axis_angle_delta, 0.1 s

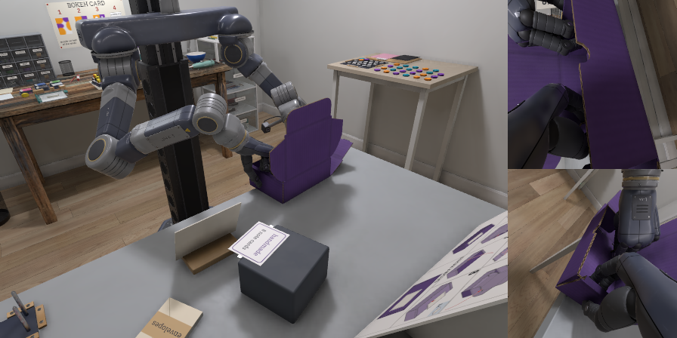R 538 -47 29, 20 -1 -98, -3 100 -1, 5, tips 16 40 122, 24 59 125, 5 60 123, -10 43 56, -22 41 51. L 571 113 20, 58 31 -75, -51 86 -3, 0, tips 17 -43 122, 23 -56 124, 9 -54 124, -10 -43 56, -22 -42 51. Base. Camera 1104 -466 473, -71 50 -50, 60 80 -5

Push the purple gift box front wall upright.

right position: 0.0 0.4 -0.8; rotation: -0.45 0.89 0.00 6.5; gripper: 0.0; thumb: 0.0 1.5 -0.6; index: -0.2 -0.8 -0.3; middle: 0.1 -0.6 -0.3; ring: -0.1 0.0 -0.1; little: 0.0 0.0 0.0
left position: -0.1 -0.1 -0.8; rotation: 0.14 0.97 -0.17 1.0; thumb: 0.2 -2.5 -1.3; index: -0.2 1.1 -0.5; middle: -0.3 1.3 -0.7; ring: 0.0 0.0 0.0; little: 0.1 0.1 0.0
base: 0.0 0.0 0.0
